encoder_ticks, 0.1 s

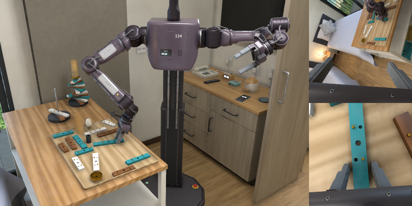R joints 45 53 -104 105 -58 -60 27, 285 -302 22, 17 -39 -90, -92 -39 0, 44. L joints 92 100 -70 107 -78 60 158, 387 334 536, 20 -84 -50, -55 33 -77, 110. Torso joints 930. Base. Camera 1786 101 951, -91 -11 -41, -12 99 0
2558,2647,870,3240,1393,1362,2359,44,3100,3186,1256,3267,1165,2732,3845,110,930,0,0,2048

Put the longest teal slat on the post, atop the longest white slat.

2560,2649,868,3240,1399,1365,2353,4,3100,3186,1256,3267,1165,2732,3845,110,930,0,0,2048
